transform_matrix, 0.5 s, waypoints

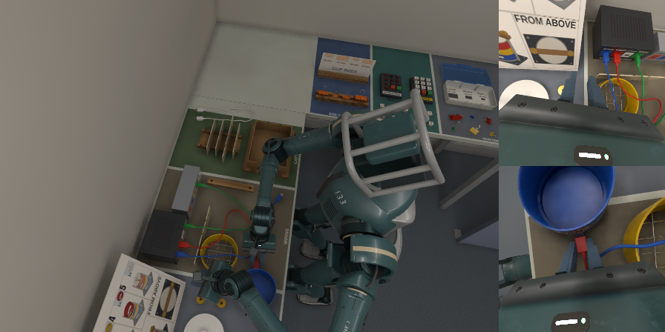R 325 198 15, -4 50 -87, 100 8 0, 19. L 501 303 131, 63 -13 -76, -20 -98 0, 22. Base. Camera 354 507 1221, 4 -50 -87, -99 -15 4
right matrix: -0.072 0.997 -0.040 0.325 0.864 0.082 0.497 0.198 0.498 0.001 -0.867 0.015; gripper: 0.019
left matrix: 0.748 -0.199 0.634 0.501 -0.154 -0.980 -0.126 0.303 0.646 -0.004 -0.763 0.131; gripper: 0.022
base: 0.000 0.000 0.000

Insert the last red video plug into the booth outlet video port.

right matrix: 0.339 0.921 0.190 0.349 0.798 -0.389 0.460 0.141 0.498 -0.004 -0.867 0.099; gripper: 0.000
left matrix: 0.748 -0.199 0.634 0.501 -0.154 -0.980 -0.125 0.303 0.646 -0.004 -0.763 0.131
